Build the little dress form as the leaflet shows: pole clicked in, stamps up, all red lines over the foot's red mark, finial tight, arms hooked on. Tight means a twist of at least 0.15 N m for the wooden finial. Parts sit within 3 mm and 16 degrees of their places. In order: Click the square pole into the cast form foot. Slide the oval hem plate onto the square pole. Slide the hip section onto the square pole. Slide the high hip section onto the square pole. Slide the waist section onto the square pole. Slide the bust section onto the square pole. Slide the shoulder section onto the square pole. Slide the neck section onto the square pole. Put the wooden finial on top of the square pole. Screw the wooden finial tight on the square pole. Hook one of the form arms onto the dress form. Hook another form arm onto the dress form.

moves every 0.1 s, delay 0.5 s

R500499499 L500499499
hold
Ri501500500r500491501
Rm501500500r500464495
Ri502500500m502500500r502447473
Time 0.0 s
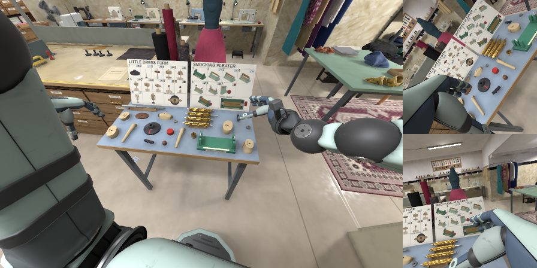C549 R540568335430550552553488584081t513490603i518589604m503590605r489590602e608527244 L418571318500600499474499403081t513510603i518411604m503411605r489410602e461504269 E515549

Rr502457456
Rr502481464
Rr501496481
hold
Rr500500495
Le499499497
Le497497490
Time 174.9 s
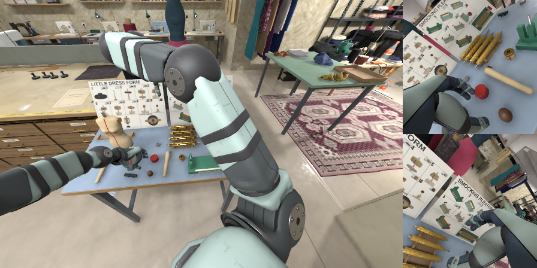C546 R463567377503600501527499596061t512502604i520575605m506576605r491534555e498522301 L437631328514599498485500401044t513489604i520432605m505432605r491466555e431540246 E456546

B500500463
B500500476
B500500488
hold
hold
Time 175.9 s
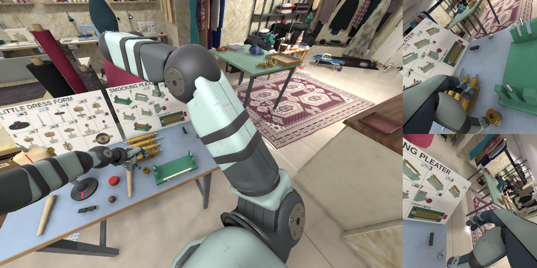C546 R463567377503600501527499596061t512502604i520575605m506576605r491534555e500522302 L437631328514599498485500401044t513489604i520432605m505432605r491466555e432540249 E456546

E556498
E591497
E618496
E630496
E627496
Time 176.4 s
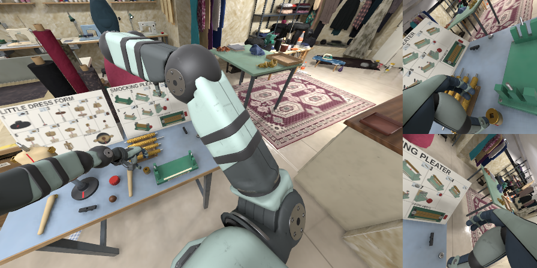C546 R464567377503600501528499596061t512502604i520575605m506576605r491534555e501522302 L438631329514599498484500401044t513489604i520432605m505432605r491466555e432540249 E456546

E607497
E574498
hold
hold
hold
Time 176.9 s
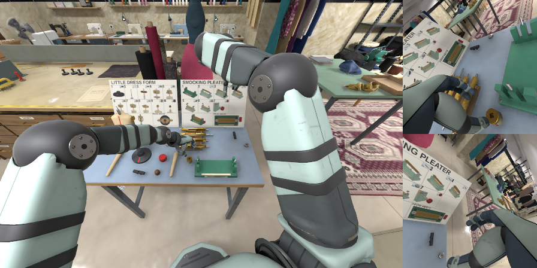C545 R544568377503600499571499570061t512502604i520575605m506576605r491534555e539523293 L497632348511599491437500422044t513489604i520432605m505432605r491466555e453541282 E486545

hold
hold
hold
L498499499
L491499500500499500500
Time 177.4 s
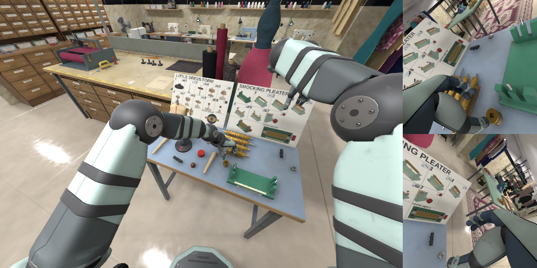C545 R589568357502600498590499544061t512502604i520575605m506576605r491534555e558523279 L536632344507599488416500446044t513489604i520432605m505432605r491466555e473541295 E504544

L485499502500497500500
L488499501
hold
hold
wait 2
L502512499500499500500
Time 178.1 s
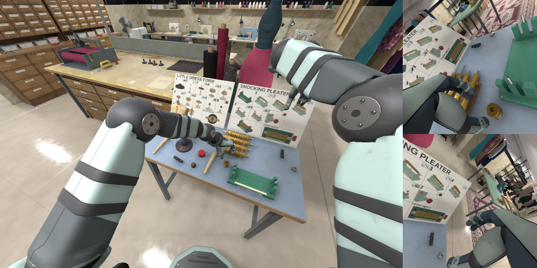C545 R590568357502600498590499544061t512502604i520575605m506576605r491534555e558523279 L532632345508599489417500444044t513489604i520432605m505432605r491466555e471540295 E505544

L505524499
L507530498500499500500
L506527499
L504525498
L501520498
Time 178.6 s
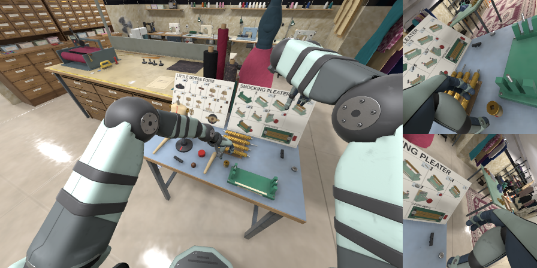C545 R590568357502600499590499544061t512502604i520575605m506576605r491534555e558523279 L532633345508599489418500443044t513489604i520432605m505432605r491466555e471541296 E505544

L500516498
L499511498
L499505499
hold
hold
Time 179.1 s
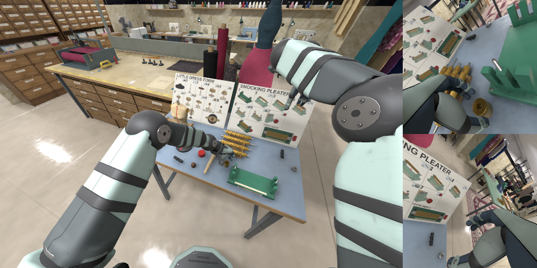C545 R590568357502600498590499544061t512502604i520575605m506576605r491534555e558523279 L535646344508599488418500443044t513489604i520432605m505432605r491466555e475549299 E505544

hold
Lt500496500i500503500m500503500
Lt500493500i500507500m500507500
Lt500490500i500510500m500510500
Lt500499500i500503500m500502500
Lt500494499i500503499m500502499
Lt499500500i500502500m500502500
